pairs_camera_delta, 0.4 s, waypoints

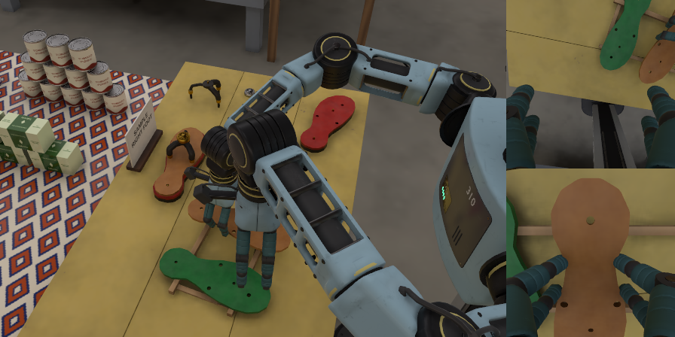R -66 109 1117, -3 68 73, 36 -68 64, 43, tips 18 -29 130, 19 30 131, -19 39 131, -19 -40 131. L 6 117 760, -2 68 73, 7 -73 68, 112, tips 19 66 131, 19 -66 131, -19 -66 131, -19 66 131. Base. Camera 957, 2 -68 -73

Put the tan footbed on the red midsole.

R: position x=+81 y=-86 z=+67 rotation rx=+0.5 ry=-13.7 rz=-15.9 grip=-15 thumb thumb_x=+0 thumb_y=+15 thumb_z=-4 index index_x=+0 index_y=-23 index_z=-7 middle middle_x=+0 middle_y=-32 middle_z=-7 ring ring_x=+0 ring_y=+31 ring_z=-6 | L: position x=+0 y=+0 z=+0 | base forward=+0 left=+0 turn_left=+0.0
